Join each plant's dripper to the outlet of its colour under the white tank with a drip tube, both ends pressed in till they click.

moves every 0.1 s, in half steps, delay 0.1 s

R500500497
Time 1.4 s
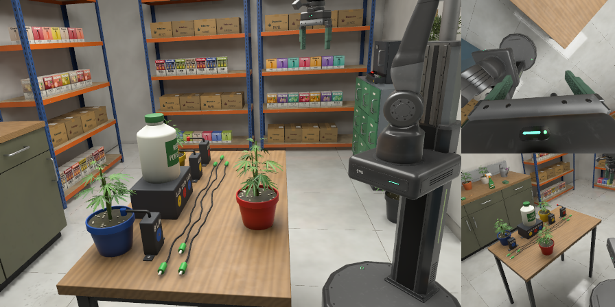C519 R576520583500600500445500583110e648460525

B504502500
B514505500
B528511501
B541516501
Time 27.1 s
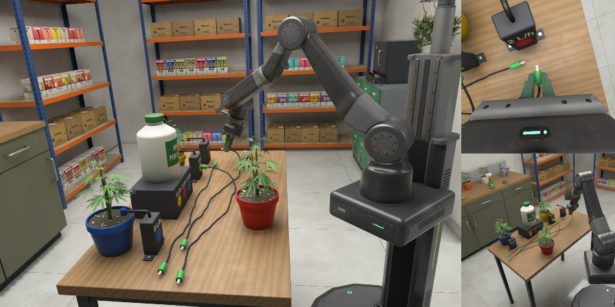C519 R486621598468594512535500594014e551505536

R459512502500468500500
R472510501500484500500
R487504501
R497498500
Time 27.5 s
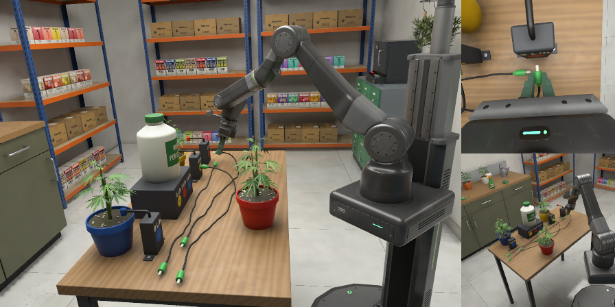C519 R479623599467594505515500599014e547511539

hold
hold
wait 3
R489500499501498501500
R479502500
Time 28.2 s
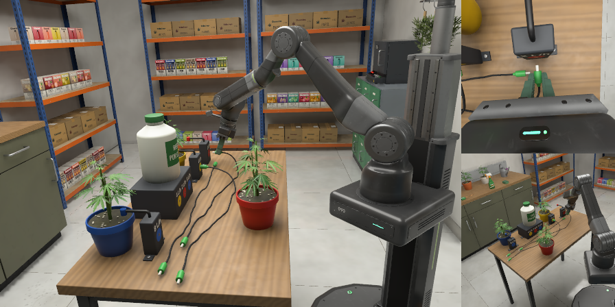C519 R478623599466594505515500599014e547512540

R480502502
R484498500
R486498502
R484500500500500503500
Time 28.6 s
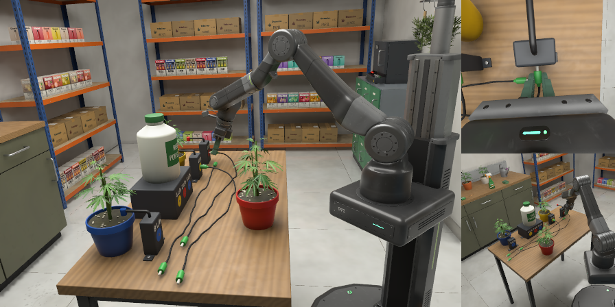C519 R474624600466594505514500599014e544514540

R477500501
R471500504502500506500
R467502505502498509500
R467502505
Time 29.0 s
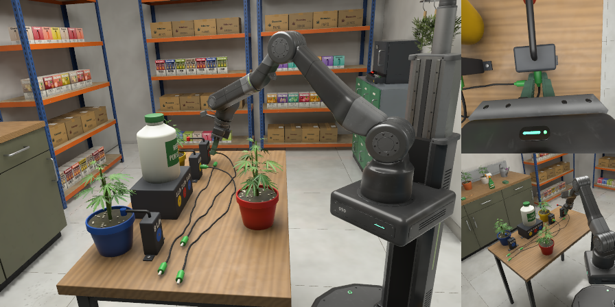C519 R472624600465594505514500599014e543516540

R469502504502502509500
R469502504504504510500
R469502504504502507500
hold
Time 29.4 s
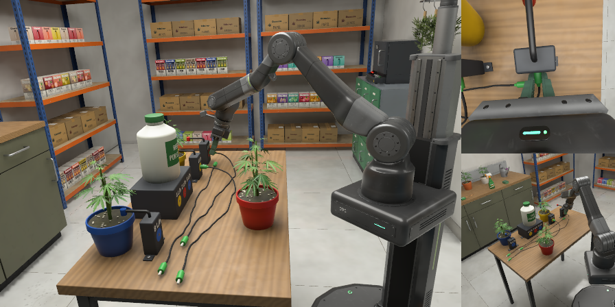C519 R471624600465594505515501599014e543516541

hold
R470502505
R481500503502498506500
R493500501503498503500
R499500499501500501500
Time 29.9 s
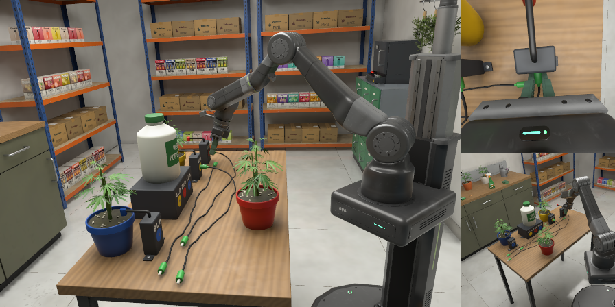C519 R471624600466594504514500599014e542516540

R503500497500500500500
hold
hold
R503500497500500500511
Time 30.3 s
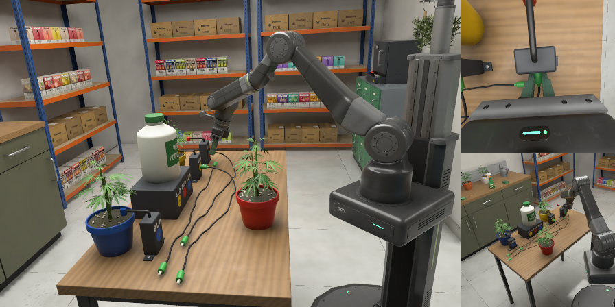C519 R471624600467594505514500599014e543515540

hold
R503500497
hold
hold
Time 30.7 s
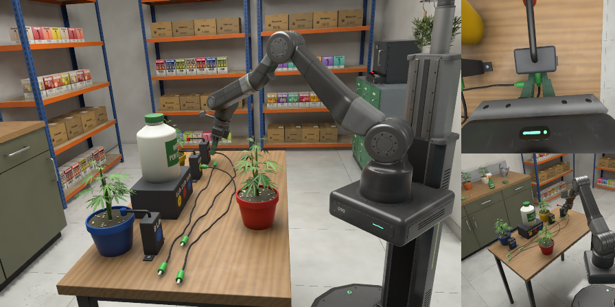C519 R472624600467594505514500599024e543515540

hold
R510482499500498500500
R526454496500496500500
R545446476500490500500
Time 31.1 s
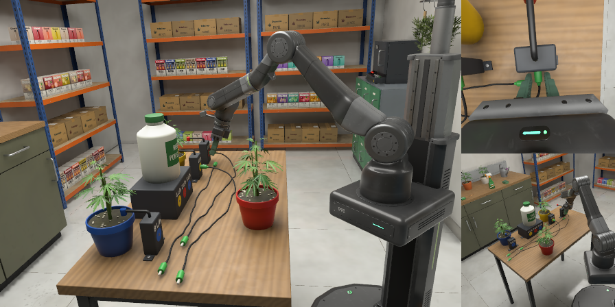C519 R472623600467594504514500599025e544514540

R563464444500478500500
R559484413500470500500
R538494386500466500500
R519498371500464500500
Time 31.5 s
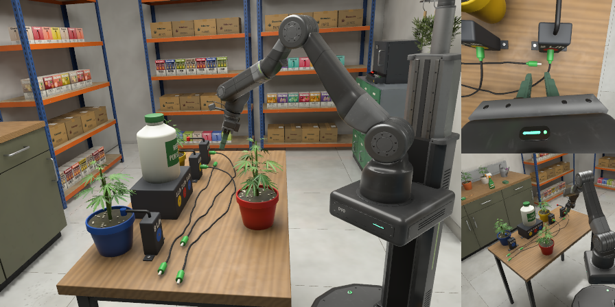C519 R484615589466594500499500600025e553503533

R508500367500466500500
R502502367499466499500
R499502367499466499500
R497500367500466500500
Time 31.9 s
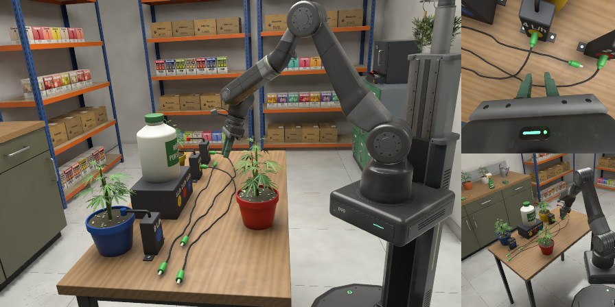C519 R486615560467594491473500596025e556495520

R492500368500466500500
R488500369499466499500
R482498369499466501500
R478498370499466501500
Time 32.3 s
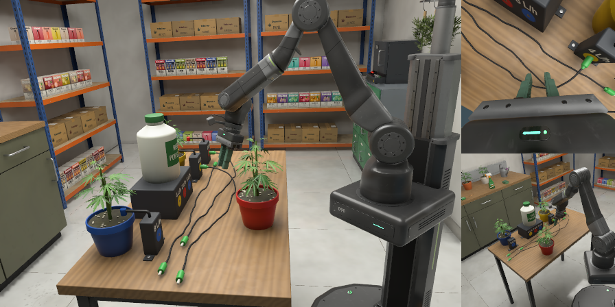C519 R484615531471594483449500586025e556492508

R477500371499466501500
R472502372499466499500
R471502374499466499500
R468502373499466501500
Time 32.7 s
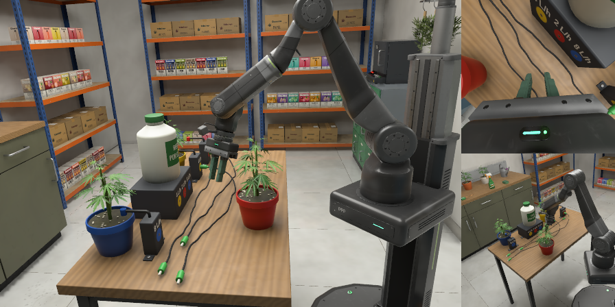C519 R478615503476594476429500570025e553492496

R466502375499466501500
R464504375499466501500
R462508376499466501500
R463514383499466501500
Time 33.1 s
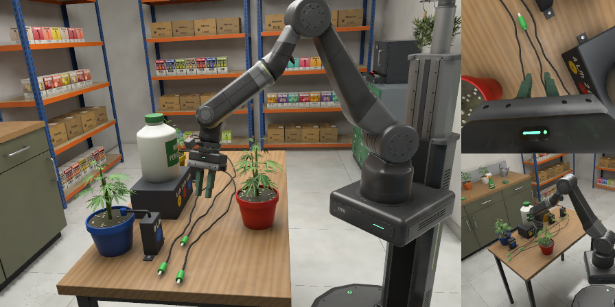C519 R470617475483594471413500549025e547497484

R467522390500468500500
R472528405500474500500
R476532425499482501500
R484524452499490501500
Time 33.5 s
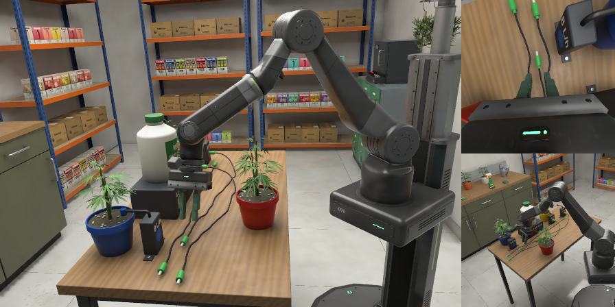C519 R462622451491594468404500528025e538506472

R496510480
hold
hold
hold
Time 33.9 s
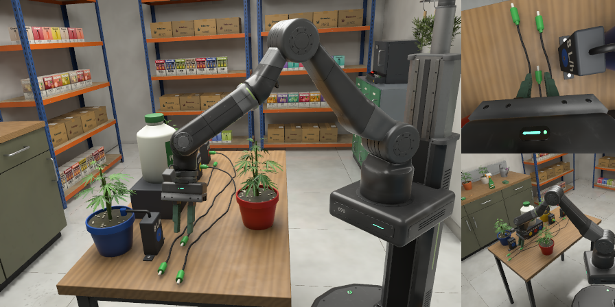C519 R460625445492594467403500523025e536509469

hold
hold
R501498501
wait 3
R501516501
R500532500
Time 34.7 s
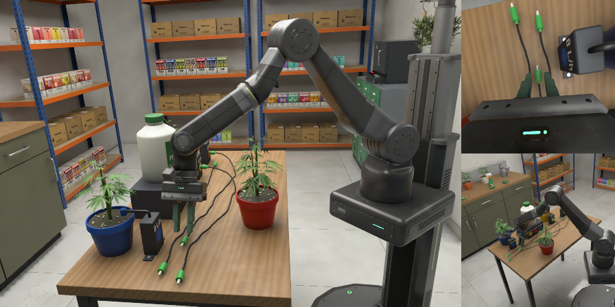C519 R459625445492594467403500523025e535509469

R500536500500498500500
R500530500
R500516500
hold
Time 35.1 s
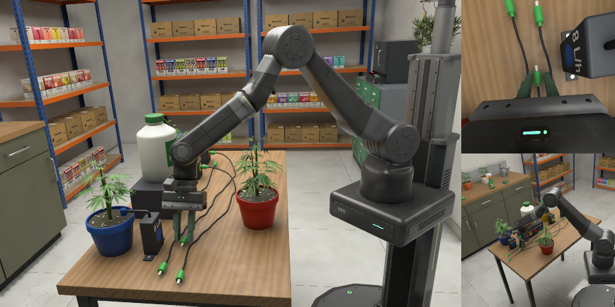C519 R459632445492594467403500522025e532513468

hold
R503500500500500500475
hold
hold
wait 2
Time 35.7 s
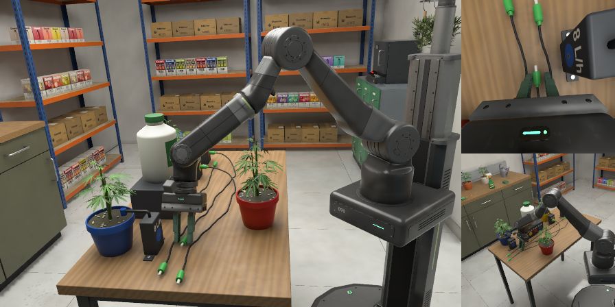C519 R459633445492594467403500522025e532514468

hold
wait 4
R503472503
R504444510
R508426530499500501500
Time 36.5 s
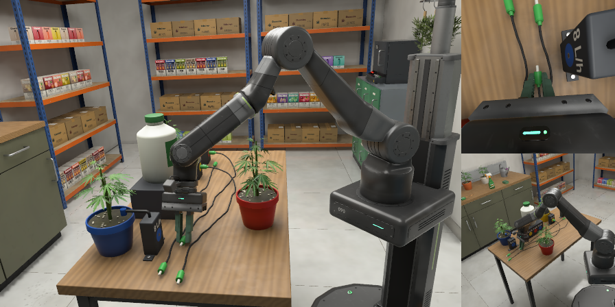C519 R459631445493594467403500522014e533513469

R514428549
R516446560500508500500
R515472562501516499500
R511488560500534500500
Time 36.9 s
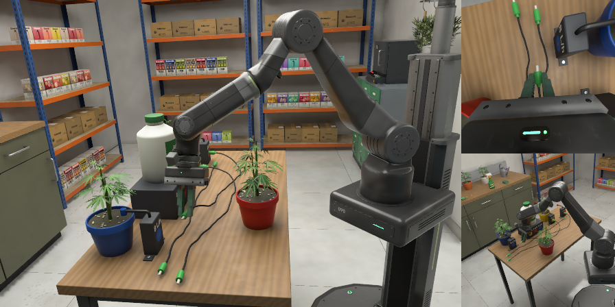C519 R461617455491594467403500525014e540504475

R508494557500550500500
R507496556500556500500
R507498556500558500500
R508500557501558499500
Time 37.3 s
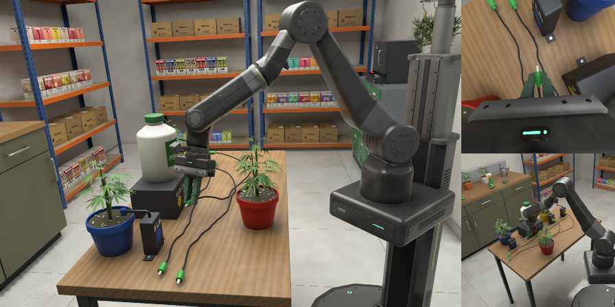C519 R463615468481594471417500555014e544499480

R508500557503558500500
R506502558501558501500
R506502558500558500500
R508502557500558500500
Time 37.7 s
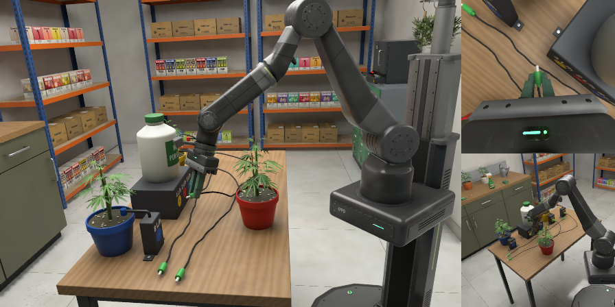C519 R464616480471594482448500586014e548496483

R509504556500558500500
R508508557500558500500
R507514556500556500500
R497526542501544501500
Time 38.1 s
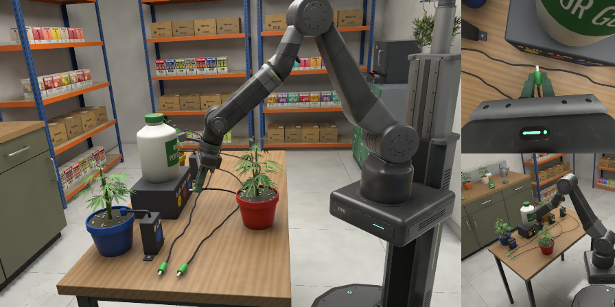C519 R465617493466594496490501599014e549495485

R491534526501530501500
R492526512500516500500
R496508504500506500500
R500498500
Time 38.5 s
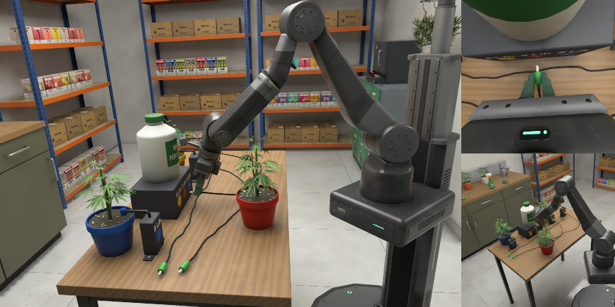C519 R464624500466594505514500599014e544499486

hold
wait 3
R504498499
hold
hold
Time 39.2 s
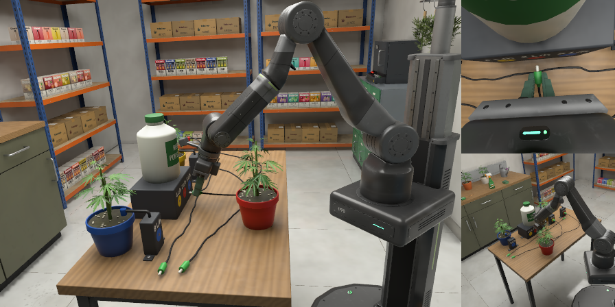C519 R463624500466594505515500599014e543499486

hold
R490496501
R480496504
R481498503
R486498502
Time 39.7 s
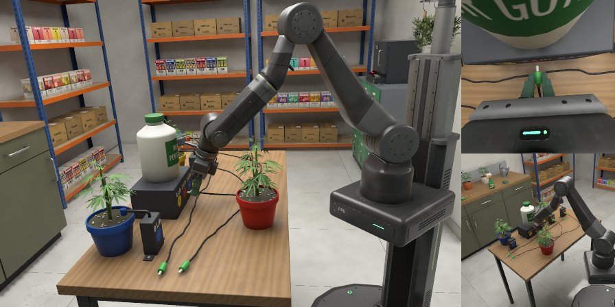C519 R461623500466594505515500599014e542500486

R489498502501502501500
R486498502
R479498503501500504500
R470500502501498507500
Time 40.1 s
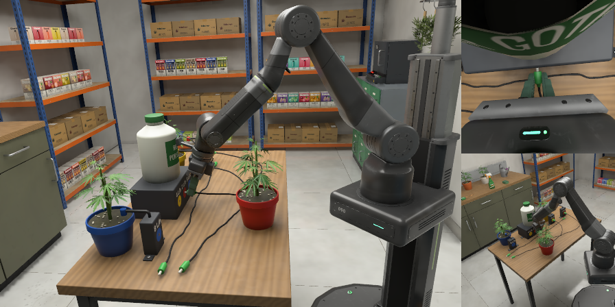C519 R459623501467594506515500599014e541502486

R467500505501498510500
R464500505
R469500504501500510500
R470500502501502510500
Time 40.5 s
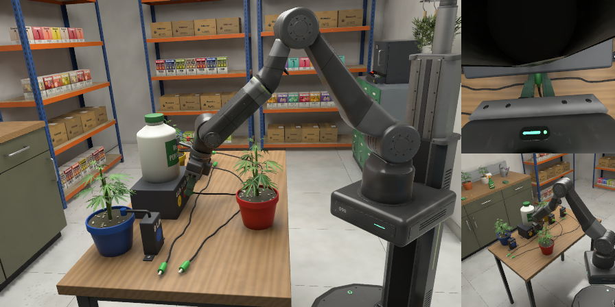C519 R457624501466594505514500599014e539503486

hold
R470500502501500507500
R469500504
R470500502
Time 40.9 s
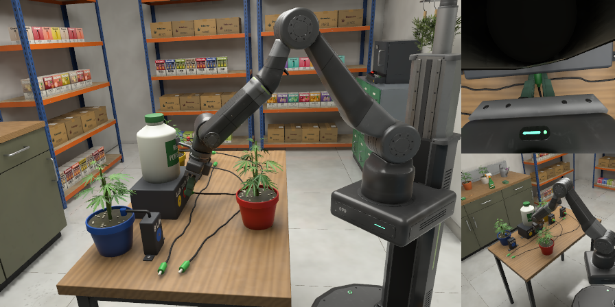C519 R457624501466594506515499599014e539503486

R483498502500500506500
R494498500500500503500
R500498500499500501500
R504498499
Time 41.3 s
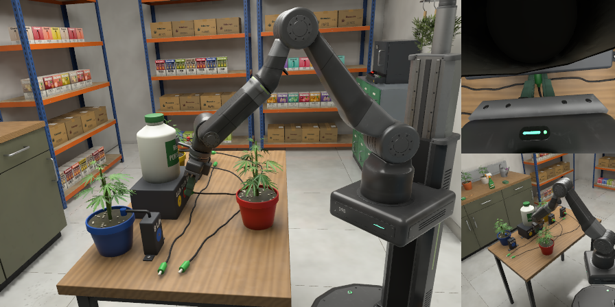C519 R457623501467594506515499599014e540502486

R504498499500502500500
hold
hold
R504498499500500500511
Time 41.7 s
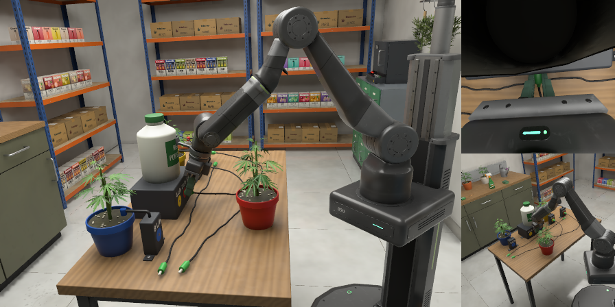C519 R457623501467594505515500599014e540502486

hold
hold
hold
hold
hold
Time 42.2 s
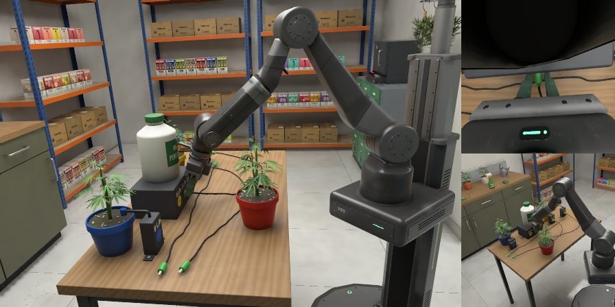C519 R457623501467594505515500599025e540502486

R503494500
R513470499500498500500
R523446493500492500500
R529452469500472500500
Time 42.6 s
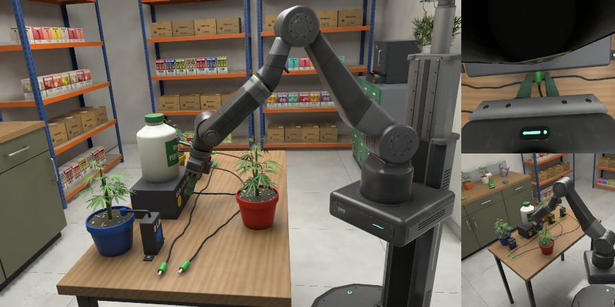C519 R458621501467594505515500599025e542500486

R527476444500452500500
R517492426500444500500
R508498418500442500500
R502500415500442500500
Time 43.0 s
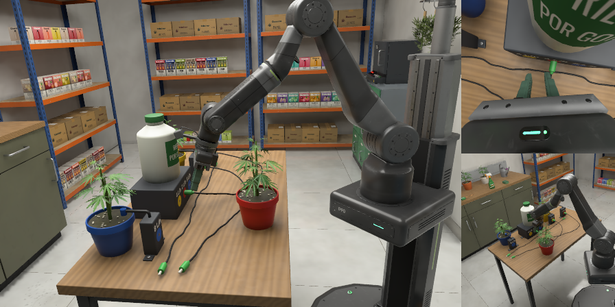C519 R463615490467594495484500599025e549495484

R501502414499442499500
R499500415499442499500
R498500416499444501500
R498498416499444501500
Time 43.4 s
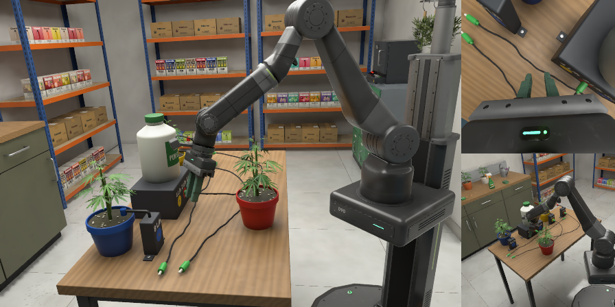C519 R462615471473594481444500583025e547497479

R498498419500442500500
R496500418500444500500
R498504416499452501500
R503510407499472501500
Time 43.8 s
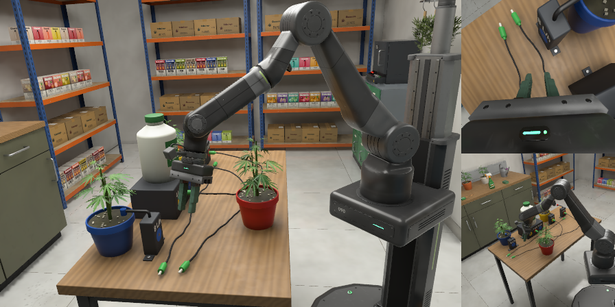C519 R461615453483594471414500551025e543501473

R507520400
R510526397
R510530403
R509528417
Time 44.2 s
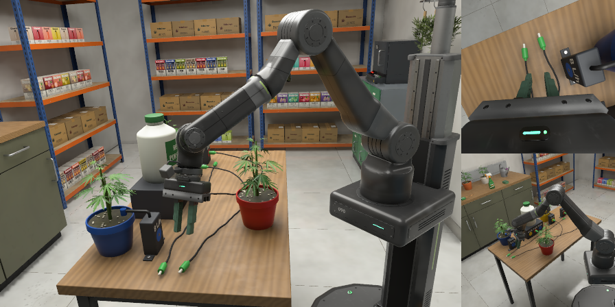C519 R462620432486594469408500540025e541506462

R509524438
R506512468
R502502490
hold
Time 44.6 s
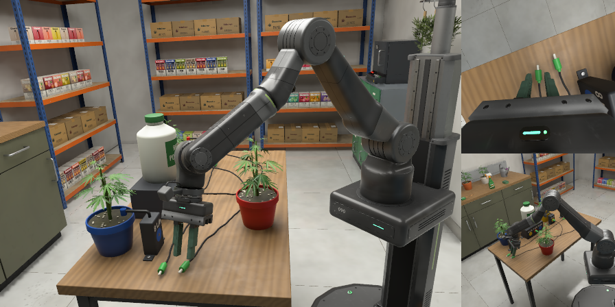C519 R463625418486594469409500541025e541510454

R501498501
hold
hold
R501498501
hold
R501498501
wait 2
R501516501
R501532501
